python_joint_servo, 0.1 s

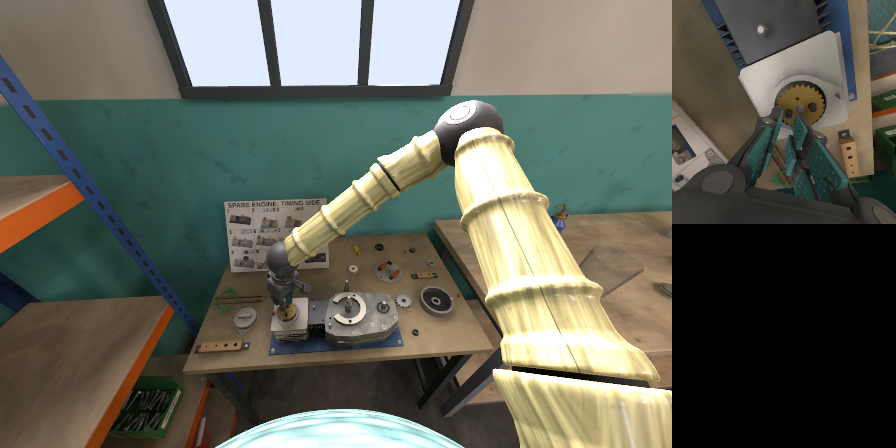R joints 114 10 53 117 -93 -43 53, 576 137 929, 13 17 -98, -78 62 0, 16. Torso joints 715. Camera 137 -7 1576, 79 -6 -61, -7 -100 0
arm.servo_j([1.984, 0.172, 0.922, 2.047, -1.628, -0.755, 0.927])
arm.gripper.move(0.016)
torso.move(0.715)

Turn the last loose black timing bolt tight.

arm.servo_j([1.984, 0.176, 0.923, 2.047, -1.618, -0.749, 0.875])
arm.gripper.move(0.022)
